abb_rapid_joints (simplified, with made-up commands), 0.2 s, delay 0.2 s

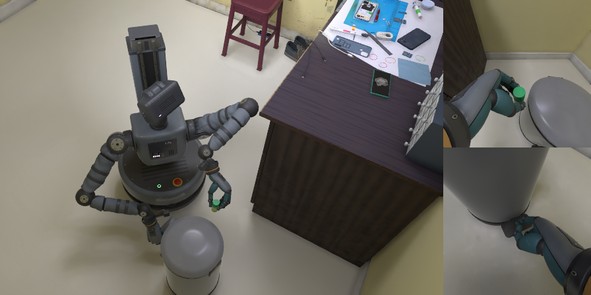R joints 45 45 -88 114 -157 57 -71, 359 -52 64, -16 47 -87, 93 -23 -30, 0, tips 33 78 95, 32 108 121, 5 40 64, -10 37 59, -22 37 54. L joints -21 136 43 136 -104 68 -24, 433 156 434, 50 -39 -77, -56 -83 5, 18, tips 16 -28 125, 21 -60 125, 4 -61 125, -12 -55 122, -28 -57 110. Torso joints 36. Camera 1088 -80 1774, -56 20 -80, 27 96 5
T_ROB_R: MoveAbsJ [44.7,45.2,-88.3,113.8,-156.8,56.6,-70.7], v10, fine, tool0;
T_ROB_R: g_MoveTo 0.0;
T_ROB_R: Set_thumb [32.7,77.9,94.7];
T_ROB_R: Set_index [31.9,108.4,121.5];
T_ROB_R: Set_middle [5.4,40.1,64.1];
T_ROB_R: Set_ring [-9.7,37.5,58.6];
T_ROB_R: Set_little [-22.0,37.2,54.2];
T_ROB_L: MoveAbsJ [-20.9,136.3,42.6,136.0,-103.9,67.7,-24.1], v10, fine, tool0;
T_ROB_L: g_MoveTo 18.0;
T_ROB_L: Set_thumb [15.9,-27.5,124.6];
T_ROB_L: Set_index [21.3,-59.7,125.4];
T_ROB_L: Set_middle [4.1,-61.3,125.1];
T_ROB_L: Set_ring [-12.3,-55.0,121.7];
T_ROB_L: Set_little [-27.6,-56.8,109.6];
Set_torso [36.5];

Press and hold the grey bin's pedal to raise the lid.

T_ROB_R: MoveAbsJ [43.0,43.2,-89.4,108.6,-156.6,53.6,-71.5], v150, fine, tool0;
T_ROB_R: Set_thumb [33.5,78.1,94.5];
T_ROB_R: Set_index [26.6,110.8,121.1];
T_ROB_R: Set_middle [5.4,40.3,64.3];
T_ROB_R: Set_little [-21.8,37.2,54.1];
T_ROB_L: MoveAbsJ [-20.9,136.3,42.6,135.7,-103.7,67.6,-24.4], v10, fine, tool0;
T_ROB_L: g_MoveTo 3.0;
T_ROB_L: Set_thumb [17.4,-43.7,120.4];
T_ROB_L: Set_index [20.6,-49.7,122.0];
T_ROB_L: Set_middle [4.1,-55.4,122.8];
Set_torso [35.4];
